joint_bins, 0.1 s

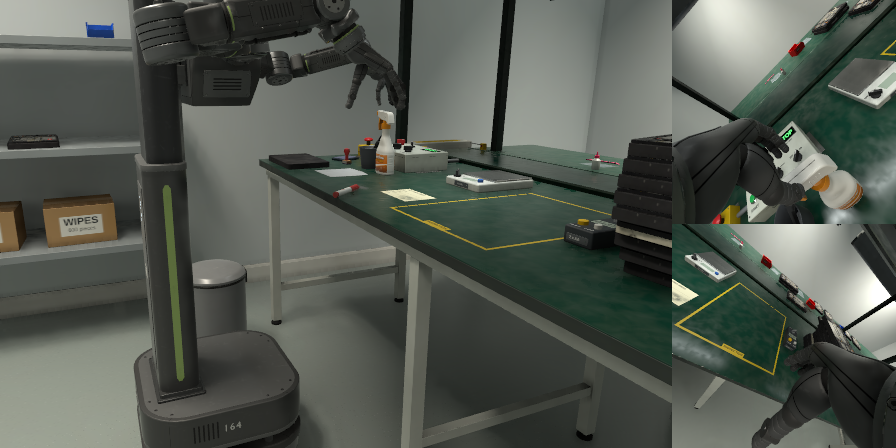R joints 97 136 -83 136 -95 65 -163, 255 -483 1038, 0 1 -100, 97 -26 0, 81, tips 13 -10 103, 18 89 104, 3 90 105, -11 90 102, -24 88 86. L joints 73 35 -58 69 53 -72 25, 691 243 1004, -1 0 -100, -100 4 1, 42, tips 12 -12 105, 18 -67 105, 4 -67 105, -11 -67 102, -23 -68 92. Torso joints 716. Camera -255 -1441 1088, 39 88 -27, 91 -41 1

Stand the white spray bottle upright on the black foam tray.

128 128 128 128 128 128 128 255 128 128 128 128 128 128 128 128 128 128 128 128 128 128 128 124 128 128 127 126 132 128 133 128 128 128 128 128 128 128 128 128 128 128 128 128 128 128 128
